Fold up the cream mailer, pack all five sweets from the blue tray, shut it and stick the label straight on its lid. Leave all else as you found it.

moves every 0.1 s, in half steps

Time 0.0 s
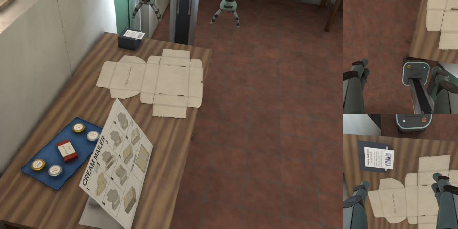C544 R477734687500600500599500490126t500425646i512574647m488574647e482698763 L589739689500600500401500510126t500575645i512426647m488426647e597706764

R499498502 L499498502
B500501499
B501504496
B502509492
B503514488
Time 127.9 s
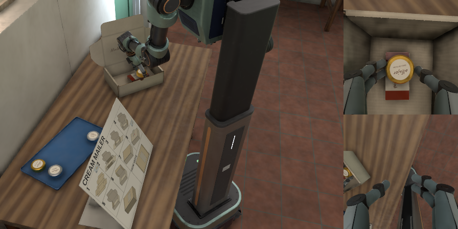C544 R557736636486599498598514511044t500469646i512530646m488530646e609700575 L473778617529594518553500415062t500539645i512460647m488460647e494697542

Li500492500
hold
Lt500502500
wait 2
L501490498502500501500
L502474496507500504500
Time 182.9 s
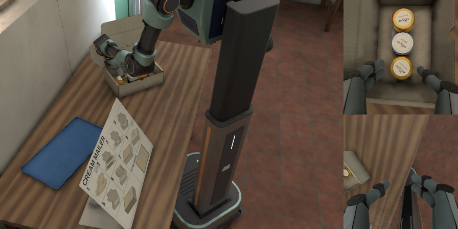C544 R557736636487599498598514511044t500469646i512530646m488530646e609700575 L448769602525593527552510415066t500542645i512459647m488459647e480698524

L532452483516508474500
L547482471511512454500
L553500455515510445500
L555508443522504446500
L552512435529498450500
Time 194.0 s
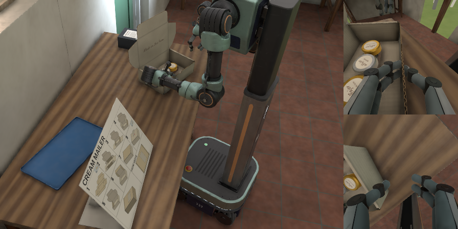C544 R549766663489599492584514552044t500469646i512530646m488530646e622731630 L518774601553557563574507433000t500510645i512495645m488496647e554731523

hold
hold
R482458504502478522500t500502499m500499500 Lt500486493i500508496m500511494
R462416507503456542500t500507498i500496499m500496499 Lt500499500i500501500m500501500
R455398508504446552500t500503499i500499500m500499500 Lt500501500i500499500m500499500
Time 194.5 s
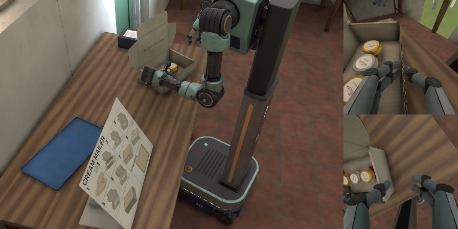C544 R543755664472595490568527568038t500473644i512529646m488528646e625730637 L518774601553556563574507433000t500511645i512494646m488495647e554731523

R456404506504448552500t500507499i500495499m500495499 L503494499t500503500i500498500m500498500
R454408505502448553500t500498501i500500501m500500501 L503470499t500503499i500497499m500497499
R452412504501448555500t500497501 L496442498t500507499i500492500m500490499
R455420504500448556500m500502501 L464424490505498496500t500515500i500484501m500481500
R452426504500448556500 L429416481509498491500t500517500i500482501m500480500
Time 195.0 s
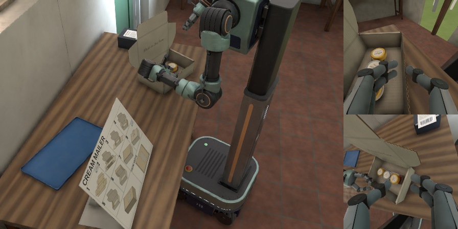C544 R531732665439574470512545588039t500472645i512528647m488528647e640715670 L513761600553555565574506433023t500523645i512483646m488482647e551731521

R452434506501452557500 L408416474511498488500t500510500i500486501m500486500
R450442505501454557500 L402416476513496489500t500503500
R453450507501454557500 L401414482514496487500m500498500
R456456506501454557500 L405416488514496487500
R461466506503454558500 L403416496513496484500
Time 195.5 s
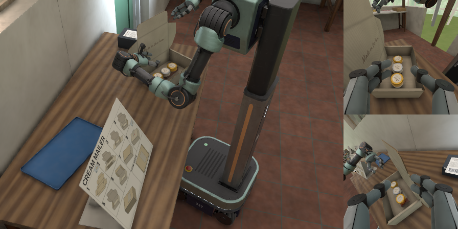C544 R518718667429540442454535582040t500471645i512528647m488528647e635712678 L488739596557541571577505436039t500529645i512473646m488472646e524726512

R461476506505456559500 L404418506514496482500
R461484506507456560500 L407414521516498479500
R462490503506458557500 L418418540517498477500
R468496488505472539500 L441422569517498477500
R474500473 L469434585514498478500
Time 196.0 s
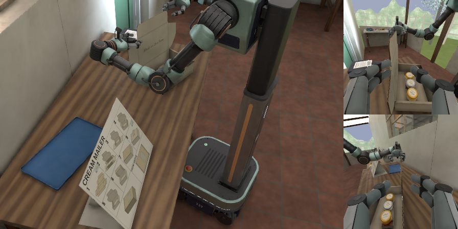C544 R508715666439513422421504562040t500471645i512528647m488528647e612721672 L467718607562519576578498438039t500529645i512473646m488472646e503717526

R480504465 L499460572508500484500
R483502468 L521488545
R489500478 L531502532
R496498491 L526504527
L517504520
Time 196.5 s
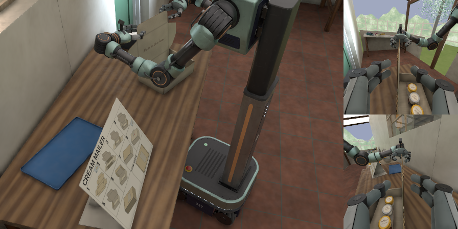C544 R504715660439514422422504562040t500471645i512528647m488528647e607723667 L471715619563514577578496437039t500529645i512473646m488472646e504718537

hold
hold
hold
R502498496
hold
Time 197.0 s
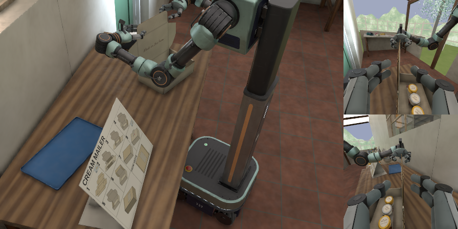C544 R504716660439514422422504562040t500471645i512528647m488528647e607723667 L471716619562514577578496437039t500529645i512473646m488472646e505718538

hold
R502498496
hold
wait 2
Rt500505500i500495500m500495500 Lt500496500i500505500m500505500
hold
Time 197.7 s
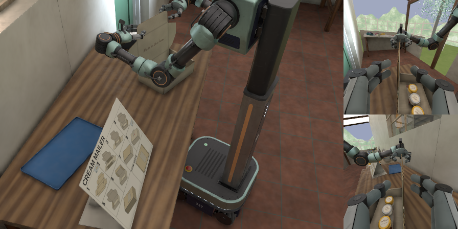C544 R504716660439514422422504562038t500472645i512527647m488527647e607724666 L471716619562514577578496437038t500528645i512473646m488473646e505718538

Ri500495500m500495500 Lt500496500m500505500
Rt500504500i500495500m500495500 Lt500496500i500505500m500505500
Rt500504500i500495500m500495500 Lt500496500i500505500m500505500
Rt500504500i500495500m500495500 Lt500496500m500505500
Rt500504500i500495500m500495500 Lt500496500i500505500m500505500
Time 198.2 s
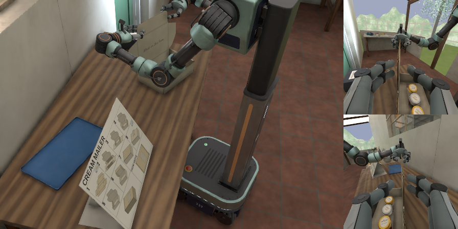C544 R504716660439514422422504562023t500479645i512520647m488519647e607724666 L471716619562514577578496437024t500521645i512481646m488481646e505718538

Rt500504500i500495500m500495500 Lt500496500i500505500m500505500
Rt500504500i500495500m500494500 Lt500496500i500505500m500505500
Rt500504500i500495500m500494500 Lt500496500i500505500m500505500
Rt500504500i500495500m500494500 Lt500496500i500505500m500505500
Rt500504501i500495500m500494500 Lt500496500i500505500m500505500
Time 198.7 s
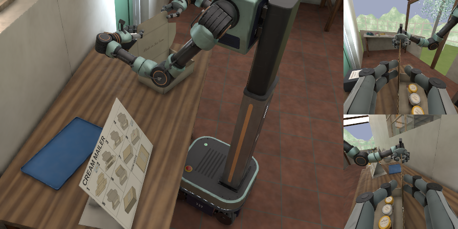C544 R504716660439514422422504562010t500485645i512512647m488511647e607724666 L471716619562514577578496437011t500515645i512488647m488488647e505718538

Rt500504501i500494500m500494500 Lt500496500i500505500m500505500
Rt500505500i500494500m500494500 Lt500496500i500505500m500505500
Rt500506500i500495500 Lt500496500i500505500m500505500
Rt500502499i500499499m500498499 Lt500496501i500504500
Rt500511494i500493496m500491495 Lt500497498i500503498m500504498
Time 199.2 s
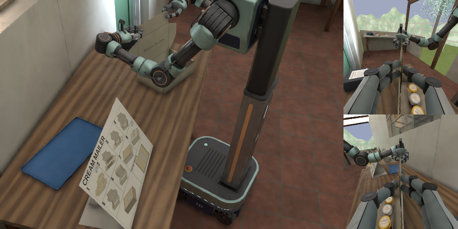C544 R504716660439514422422504562000t500489646i512507647m488507648e607724666 L471716619562514577578496438000t500511646i512493647m488493647e505718538

Rt500520489i500485492m500484491 Lt500487493i500510494m500511494
Rt500526484i500481489m500479488 Lt500479487i500517490m500518490
Rt500525485i500481490 Lt500477486i500519490m500519489
Rm500480489 Lm500519490
Rt500524486i500482491 Lt500478487
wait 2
R509500496515500519500 L507498490515500519500
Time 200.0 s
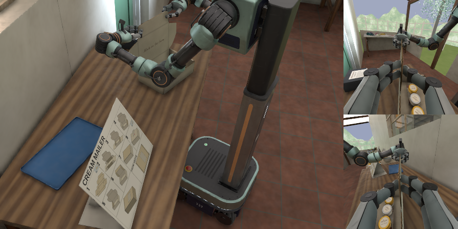C544 R504716660439514422422503562000t500491645i512505646m488505646e607724666 L471716619562514577578497438000t500509644i512495646m488495646e505718538

R515500490530500538500 L515498485530498538500
R519500485537500546500 L519500481537498546500
R519500485537498546500 L519500481537500546500
R521504486538498547500 L519504481537500549500
R522508484538500547500i500480489m500483491 L522506480539500550500i500520489m500516491
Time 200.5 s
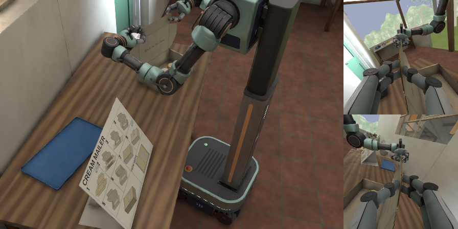C544 R508716656434512426431452554000t500491645i512507647m488503646e615725664 L476716616556512582569548446000t500509644i512493646m488497645e511722530

R525510482540500548500 L525508479539502550500
R525510482540500548500 L526510477537502549500
R524514484539500550500 L522514480539500550500
R521516486539500550500 L519516481539500550500
R521518486537500549500 L517516484537500549500
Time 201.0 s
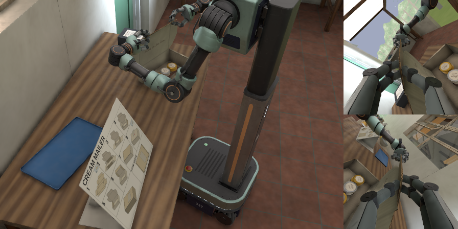C544 R514719652430507429457416534000t500491645i512507647m488503646e626725660 L481719611552507585543584467000t500509644i512493646m488497645e519725522

R520518488539500550500 L517518484539500550500
R517524489546500558500i500478489 L516524486546500558500
R517530489555500567500 L515530485552500568500i500522488m500515492
R514534491558500574500 L510534489557500573500
R506536497559500576500 L505534496559500576500
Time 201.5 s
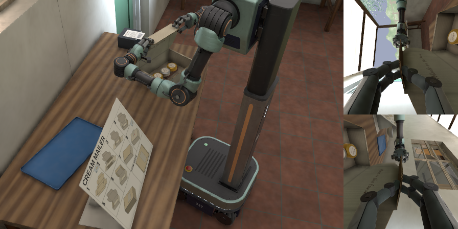C544 R517727649428497430516402487000t500491645i512508647m488503646e630726653 L485727608550497586484598513000t500509644i512493646m488497645e525727518

R501536503558500574500 L498534499557500575500
R495532506556500570500 L494532503555500572500
R495520506537500546500 L494520503537500546500
R501496503494500490500 L498496499493500492500
R505478498460500447500 L502478496459500449500
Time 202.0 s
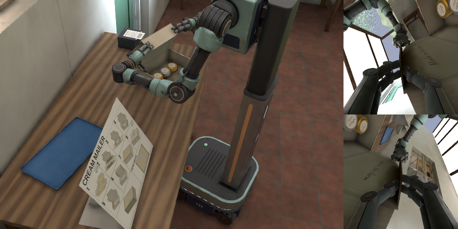C544 R516731650430493429542415467000t500491645i512507647m488503646e625728652 L484731609552492585458584533000t500509644i512493646m488497645e524727523

R505474498453500439500 L503472495452500441500
R502478501458502446500 L499476497456498445500
R498480504461502450500 L495478502459500449500
R496480507463500451500 L494480503460500452500
R494478508461500450500 L491478504461500450500
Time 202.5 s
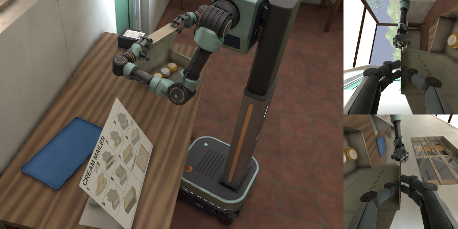C544 R516726651428500431501400499000t500491645i512506646m488504646e628726654 L483726610550500586499600501000t500509644i512494646m488496646e523727520

R491478509461500450500 L490478506461500450500
R490478511461500450500 L487476507459500449500
R490480511465500455500 L487480507462500455500i500519490m500517491
R495488506479500471500 L494488503478500473500
hold
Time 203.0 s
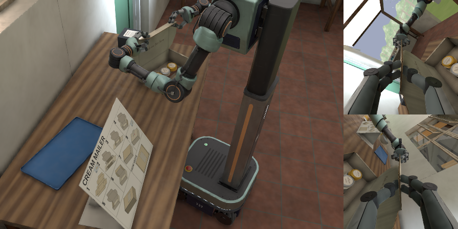C544 R513721653429506430464411528000t500491645i512505646m488505646e625725658 L481721612551506586535589472000t500509644i512495646m488495646e519726522

L502498496
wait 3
Rt500515492i500488494m500488494 Lt500486493i500512494m500511495
Rt500503499i500498499m500498499 Lt500498499i500502499m500502499
Rt500499500i500501500m500501500 Lt500501500i500499500m500499500
Rt500498500i500502500m500502500 Lt500502500i500498500m500498500
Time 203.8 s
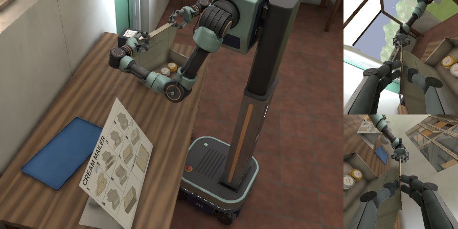C544 R513721653429507430464411528000t500490646i512507647m488507647e625725659 L481721612551506586536589472000t500510645i512493646m488493646e519726522

Rt500497500i500503500m500503500 Lt500503500i500497500m500497500
Rt500494500i500507500m500508500 Lt500506500i500492500m500492500
Rt500486500i500516500m500517499 Lt500515501i500484500m500483500
Rt500484500i500518500m500518500 Lt500516501i500482500m500482500
Lt500511500
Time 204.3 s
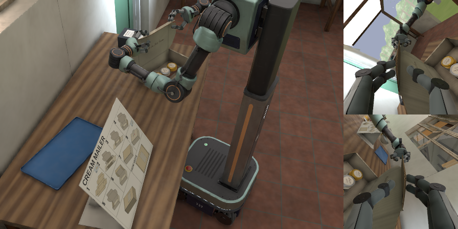C544 R513722653429507430464411528027t500477646i512521647m488521647e625725659 L481721612551506586536589472028t500524645i512479646m488479646e519726522

Rm500507500 Lt500505500
hold
hold
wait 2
R507498504 L498498495
R518498514 L491496479
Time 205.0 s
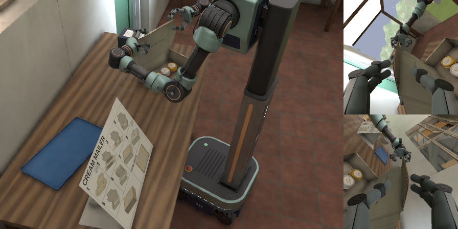C544 R513721653429507430464411528040t500471646i512528647m488528647e626725659 L480721611551506586536589472039t500529645i512472646m488472646e519726522

R528496524 L482496466
R533496528 L479496462
R531500539493500492500 L470500462493500492500
R528516562476502469500 L449514460473498470500
R524528583462502448500 L428526460456496450500
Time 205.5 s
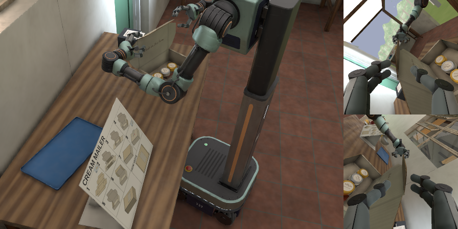C544 R521723663430508429456417534040t500471646i512528647m488528647e633718669 L472722602552509585544583465039t500529645i512472646m488472646e513722516

R518536586456502438500 L420530467451496443500
R510538575457504436500 L426530473451498443500
R503542558457504436500 L440532480449498442500
R495542531458502437500 L465538493448498443500
R483540493457502436500 L497548510448498443500
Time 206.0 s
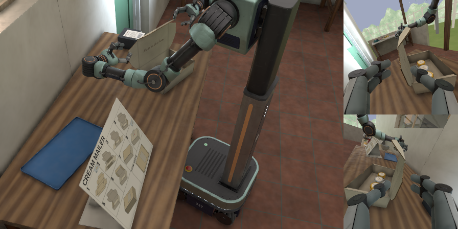C544 R522734681436518426424472559040t500471646i512528647m488528647e624716677 L455732596557518580575528440039t500529645i512472646m488472646e498713524

R475536471463502446500 L518548521457498453500
R475522466481500472500 L525530525475500475500
R480510469496500491500 L525512525
R482504470 L525506525
R484504474 L523504521
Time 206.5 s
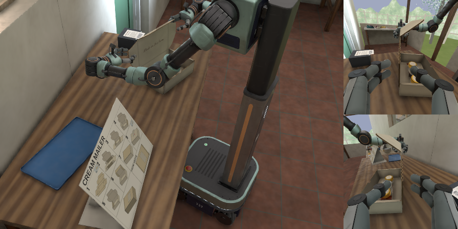C544 R516740673440521423421502561040t500471646i512528647m488528647e615721671 L461740602561521576578498438039t500529645i512472646m488472646e499714531

L511500513502498501500
hold
L501498498
R501498498
Rt500505500i500495500m500495500 Lt500495500i500504500m500505500
hold
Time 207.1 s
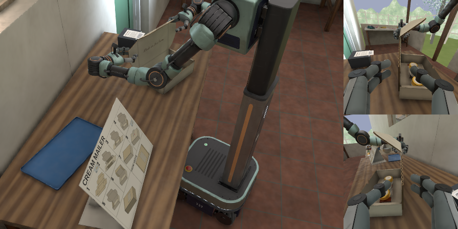C544 R515740672440521423421502562038t500472646i512527647m488527647e614722670 L462740604560521577579498439038t500528645i512473646m488473646e500715531

Rt500505500i500495500m500495500 Lt500495500i500504500
Rt500505500i500495500m500495500 Lt500495500i500504500m500505500
Rt500505500i500495500m500495500 Lt500495500i500504500m500505500
Rt500505500i500495500m500495500 Lt500495500i500504500
Rt500505500i500495500m500495500 Lt500495500i500504500m500505500
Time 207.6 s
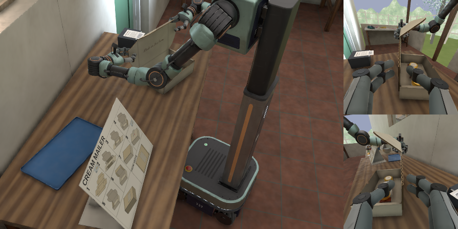C544 R515740672440521423421502562022t500480645i512519647m488519647e614722670 L462740604560521577579498439023t500519645i512479646m488480646e500715531

Rt500505500i500495500m500495500 Lt500495500i500504500m500505500
Rt500505500i500495500m500495500 Lt500495500i500504500
Rt500505500i500495500m500495500 Lt500495500i500504500m500505500
Rt500505500i500495500m500495500 Lt500495500i500504500m500505500
Rt500505500i500495500m500495500 Lt500495500i500504500m500505500
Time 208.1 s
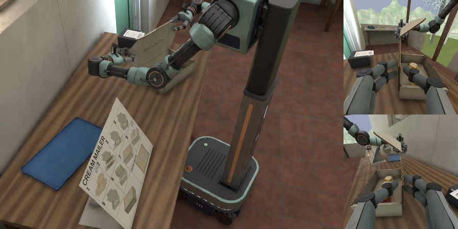C544 R515740672440521423421502562008t500488645i512512647m488512647e614722670 L462740604560521577579498439009t500512645i512485646m488487647e500715531

Rt500505500i500495500m500495500 Lt500495500i500504500m500505500
Rt500505500i500500499m500495500 Lt500495500i500504500m500505500
Rt500504500i500501500m500495500 Li500504500m500505500
Rt500504498i500495498m500497498 Lt500501500i500504501m500500499
Rt500509495i500491497m500492496 Li500504500m500500499
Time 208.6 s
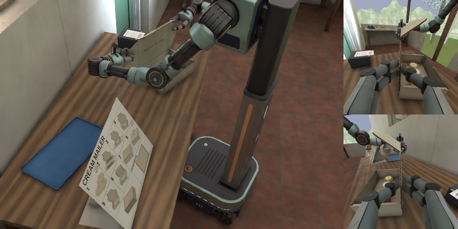C544 R515740672440521423421502562000t500492646i512510647m488509647e614722670 L462740604560521577579498439001t500508646i512490647m488491647e500715531

Rt500514492i500487495m500488494 Lt500496498i500501499m500504498
Lt500489495i500504497m500509497
Lt500484493i500508496m500512496
Lt500484493i500510496m500513495
hold
Lt500486493i500510496m500514494
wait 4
R504498502
L503498499
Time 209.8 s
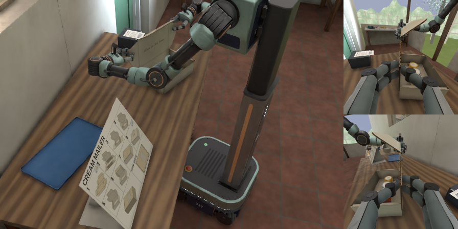C544 R515740672440521423421502562000t500493645i512508646m488508646e614722670 L462740604560521577579498439000t500506645i512491646m488491647e500715531

hold
hold
R508498497499522497500 L505500498498478499500
R514498496499546497500 L511500497496456498500
R520496492500556496500 L519498494496446498500
R522498489499558497500 L523498494496442498500
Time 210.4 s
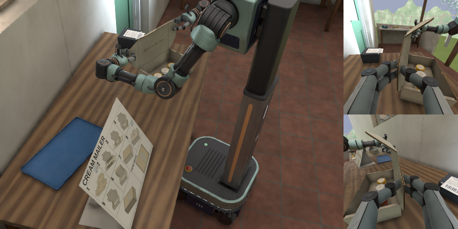C544 R516740671423522440439503579000t500493645i512508646m488508647e630721666 L463740604540522589591497459000t500506645i512491646m488491647e512722519

R520500479500562500500 L529500493498438499500
R521500468502568501500m500487494 L538500488501434503500
R522498458504562502500 L549500489503438504500t500488494m500517493
R518498448503552504500t500511495m500485493 L554500497503446504500
R508498450502540505500 L551500506505460503500t500489495m500519492
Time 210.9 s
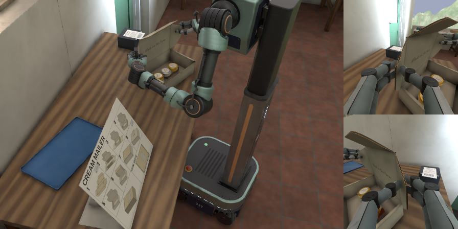C544 R521740664403522488488501599000t500495644i512509646m488509647e651720642 L471740602489523597599499512000t500504644i512490646m488490648e542725499

R499500454503528504500 L545500513505472503500
R492500460503518504500 L536502517504482502500
R488500467502510501500i500487495m500488495 L528502519502490501500m500515493
R489500478 L518500516
R492500489
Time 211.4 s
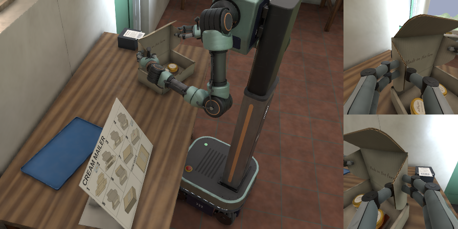C544 R520740656402520505505499600000t500492646i512510647m488508646e646721614 L479740605473520594596501528000t500508646i512489646m488492647e560726504

R495500493 Lt500485492m500513494
hold
hold
Ri500486495m500490496 Li500511496
Rt500507497i500493498m500495498 Lt500493497i500505499m500506498
Rt500499500i500500501m500500501 Lt500501500i500500501m500500501
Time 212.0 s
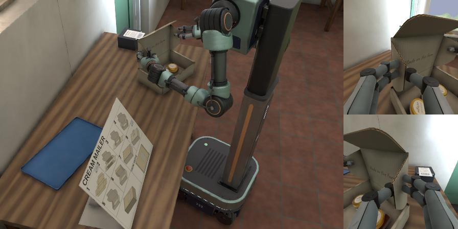C544 R520740656402520505505499600001t500492646i512511647m488508646e646721613 L479740605472520594596500528001t500508646i512489646m488491647e560726504

Rt500498500i500501500m500501500 Lt500502500i500498500m500498500
Rt500497500i500502500m500502500 Lt500503500i500497500m500497500
Rt500497499i500503499m500503499 L501502503t500503499i500497499m500496499
Rt500491499i500508499m500509499 Lt500510499i500492499m500492499
Rt500484500i500516499m500518500 Lt500517499i500482499m500483499
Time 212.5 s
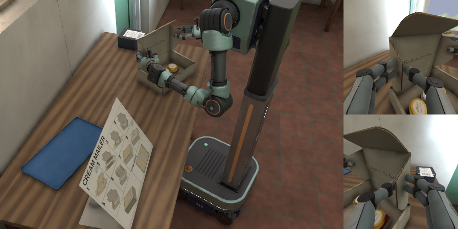C544 R520740656402520504504499600016t500484645i512518647m488516646e645721613 L480740605474520594596500527016t500516646i512481646m488484646e560727504

Ri500517499m500519499 Li500481499m500482499
Ri500514499m500516499 Lt500508500i500484500m500485500
Rm500510499 Li500496501m500491500
R507496483498496499500m500505500 L511494497498510499500i500504501
R516490457496488495500i500499500m500497501 L528490494496526495500i500507501m500500499
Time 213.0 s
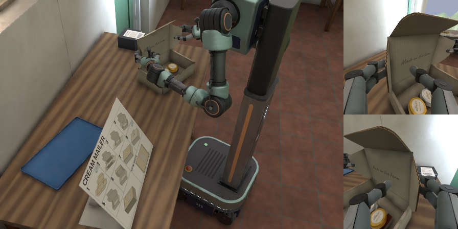C544 R520740653402521502502500600046t500473646i512536646m488536646e645721613 L481740605479521595598500522045t500527646i512466647m488465646e559727503

R514490448496484495500i500496500m500492501 L532490499496532495500i500508500m500504500
R498494461496480498500i500494501m500490501 L527494510499526497500i500509500m500508501
R486496479500480500500i500492501m500490501 L517498516500522500500i500509499
R484498492500480500500i500491500m500491500 L509498521500520500500i500510499
R488498496499484502500i500490499m500492499 L505498516500516500500i500510499m500503500
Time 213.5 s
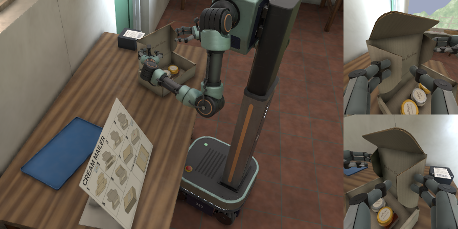C544 R519739646404522486486502599040t500473646i512534647m488527647e645722613 L486739608500522597600498501037t500527646i512473647m488473647e552727504

R492500498500490500500i500489499 Li500507499
R507500508500488500500i500490499 L491500491500510500500
R524502526502480501500i500491499m500500499 L477502470500520500500
R535504541501474503500i500492499m500502500 L465504459500526500500i500499500
R536504548499472502500m500503500 L461504459502526501500
